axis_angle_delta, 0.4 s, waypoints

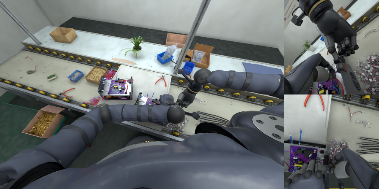R 288 -253 203, -43 72 -54, 24 -49 -84, 0, tips 14 43 123, 17 53 125, 6 44 67, -10 42 59, -22 40 54. L 316 -210 184, 11 6 -99, -92 39 -8, 0, tips 13 -39 126, 17 -54 126, 6 -45 64, -10 -42 57, -22 -41 52. Base. Head -13 60. Camera 115 -15 730, 49 -11 -86, -23 -97 0

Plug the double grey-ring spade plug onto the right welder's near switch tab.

right position: 0.0 0.0 0.0; thumb: 0.3 2.1 -0.9; index: 0.4 -2.2 -1.0; middle: 0.0 0.0 -0.3; ring: 0.0 0.1 -0.2; little: 0.1 0.1 -0.2
left position: 0.4 0.3 0.1; gripper: 0.1; thumb: 0.2 0.3 -0.2; index: -0.1 -0.4 -0.1; middle: 0.0 0.0 0.8; ring: 0.0 0.1 0.5; little: 0.0 0.1 0.6
